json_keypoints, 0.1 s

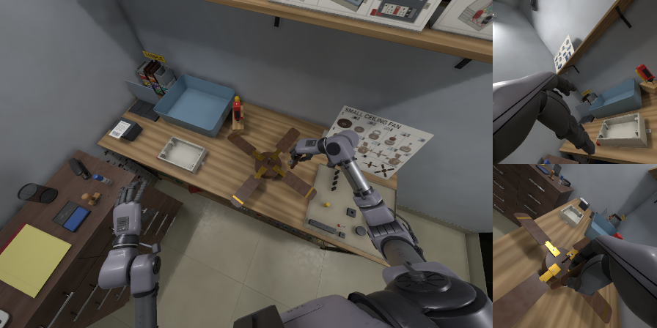R 459 -351 223, 1 2 -100, 63 77 2, 11, tips 15 34 124, 22 62 125, 5 60 125, -12 55 122, -30 57 109. L 448 280 328, 70 -12 -71, -70 12 -71, 96, tips 15 12 123, 26 -105 124, 5 -106 125, -16 -106 122, -40 -102 103. Base. Head -18 66. Camera 216 -18 915, 39 -13 -91, -31 -95 0
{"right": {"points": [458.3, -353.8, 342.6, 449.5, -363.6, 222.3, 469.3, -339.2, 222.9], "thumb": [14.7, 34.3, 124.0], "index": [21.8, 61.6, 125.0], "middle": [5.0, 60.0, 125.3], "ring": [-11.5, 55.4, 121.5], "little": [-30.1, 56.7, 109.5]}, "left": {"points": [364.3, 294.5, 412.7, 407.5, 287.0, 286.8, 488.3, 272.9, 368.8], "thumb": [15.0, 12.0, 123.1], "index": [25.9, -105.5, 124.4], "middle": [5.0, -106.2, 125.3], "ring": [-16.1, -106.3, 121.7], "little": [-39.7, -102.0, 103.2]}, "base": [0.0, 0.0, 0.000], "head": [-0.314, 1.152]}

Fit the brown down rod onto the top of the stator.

{"right": {"points": [489.6, -317.7, 348.6, 483.7, -322.1, 228.4, 498.6, -308.8, 228.8], "thumb": [17.0, 51.8, 118.2], "index": [20.8, 51.3, 121.4], "middle": [5.0, 52.6, 121.9], "ring": [-12.0, 56.1, 121.6], "little": [-30.2, 56.8, 109.3]}, "left": {"points": [364.5, 295.0, 412.8, 407.7, 287.2, 286.9, 488.5, 273.1, 369.0], "thumb": [15.0, 11.9, 123.1], "index": [25.9, -105.4, 124.4]}, "base": [-0.1, 0.0, 0.000], "head": [-0.312, 1.152]}
